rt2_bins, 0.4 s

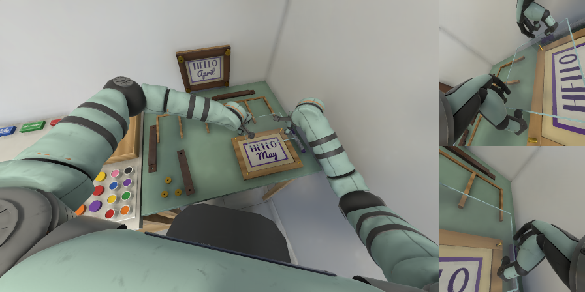R 557 -194 56, -6 1 -100, 98 -21 -6, 26, tips 13 13 90, 13 66 92, 5 37 62. L 527 -16 54, 5 -2 -100, -93 37 -6, 25, tips 14 -13 90, 13 -65 91, 6 -36 62. Base. Head 10 53. Camera 120 13 572, 50 11 -86, 18 -98 -2

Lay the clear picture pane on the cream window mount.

0 80 122 127 129 129 126 185 128 128 128 129 127 127 128 128 128 81 122 127 128 127 127 182 128 128 128 128 128 128 128 128 128 128 128 128 128 128
